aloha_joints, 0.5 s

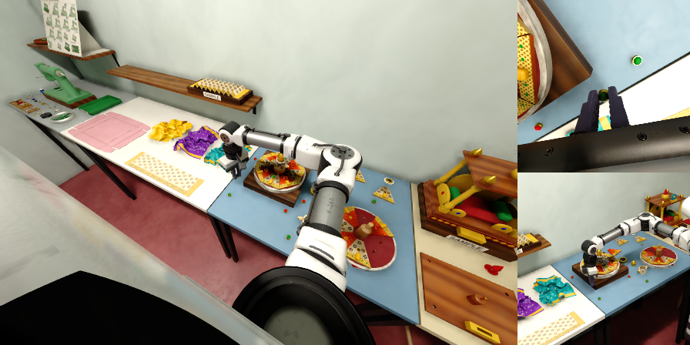R joints 5 90 -96 95 89 -84 21, 640 359 874, 0 0 -100, -93 36 0, 15. Torso joints 661. Base. Camera 239 37 1451, 59 31 -74, 47 -88 0
[0.093, 1.571, -1.684, 1.656, 1.560, -1.458, 0.360, 0.13, 0.661, 0.000, 0.000, 0.000]

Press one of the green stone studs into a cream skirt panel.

[0.457, 1.643, -1.628, 1.951, 1.622, -1.492, 0.252, 0.00, 0.658, 0.000, 0.000, 0.000]
